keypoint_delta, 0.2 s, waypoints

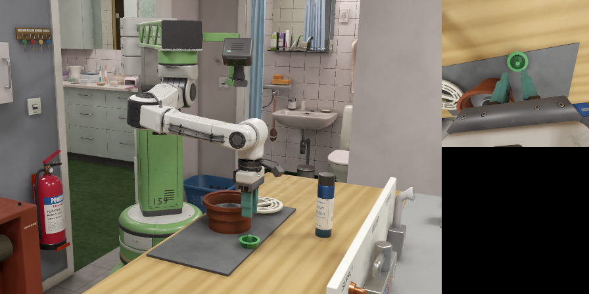R 87 480 1299, 0 100 1, -44 1 -90, 27. Base. Camera 591, 0 22 97, 100 -1 0

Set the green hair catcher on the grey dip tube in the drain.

R502534493501500499500500499 B500500500
